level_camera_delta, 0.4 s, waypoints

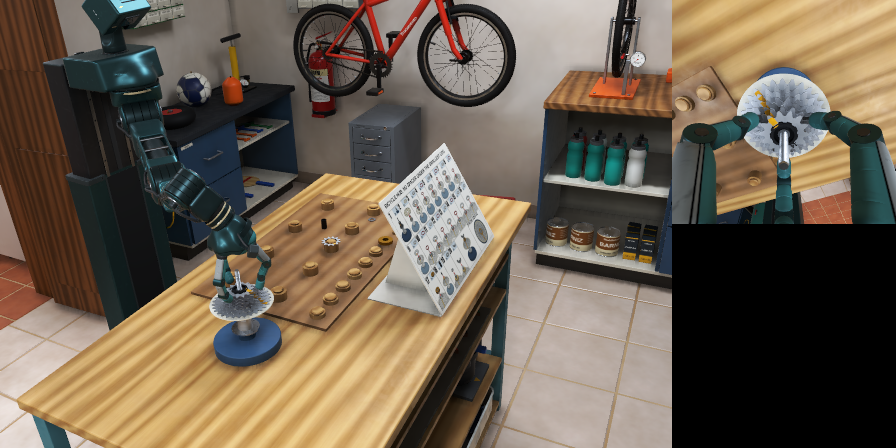R -252 692 1126, 0 100 0, -99 0 -12, 67, tips 0 -42 153, 36 21 152, -36 21 152. Base. Camera 849, -3 45 89, 100 7 0

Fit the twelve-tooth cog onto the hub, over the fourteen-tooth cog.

R500460501500500500491t500505499i495497499m505496499
